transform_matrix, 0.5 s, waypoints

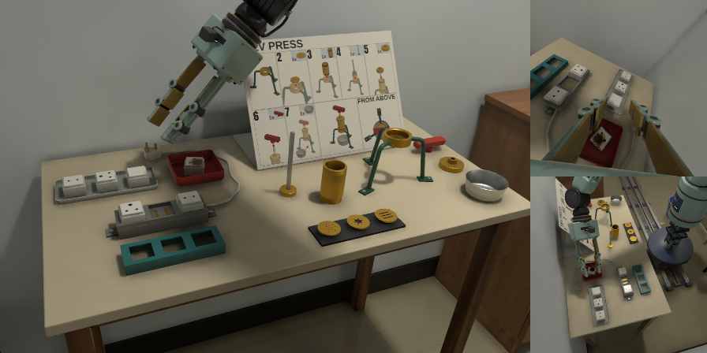R 868 510 135, 1 67 -74, 95 23 22, 56. Camera -90 677 589, 79 -33 -52, -36 -93 4
matrix: -0.316 0.949 0.007 0.868 0.707 0.231 0.669 0.510 0.633 0.217 -0.744 0.135; gripper: 0.056

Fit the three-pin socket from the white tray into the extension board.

matrix: -0.760 0.638 -0.126 0.868 0.516 0.709 0.481 0.570 0.396 0.300 -0.868 0.137; gripper: 0.059
